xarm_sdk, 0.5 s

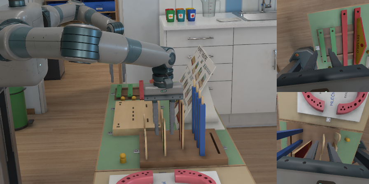R 589 -327 81, 0 0 -100, -100 1 0, 40. L 408 411 55, 0 0 -100, 100 0 0, 46. Base. Camera 501 -1658 660, 0 95 -31, 100 -2 -4
right.set_servo_cartesian([589.3, -327.2, 81.1, -179.8, 0.0, -90.4])
right.set_gripper_position(263)
left.set_servo_cartesian([408.3, 411.0, 54.7, 180.0, -0.1, 89.8])
left.set_gripper_position(306)
base.move(0.0, 0.0, 0.0)

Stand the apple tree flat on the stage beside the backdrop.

right.set_servo_cartesian([589.5, -326.6, 102.0, -179.8, 0.0, -90.4])
right.set_gripper_position(0)
left.set_servo_cartesian([408.2, 410.9, 54.8, 180.0, -0.1, 89.8])
base.move(-0.1, -0.1, 0.0)
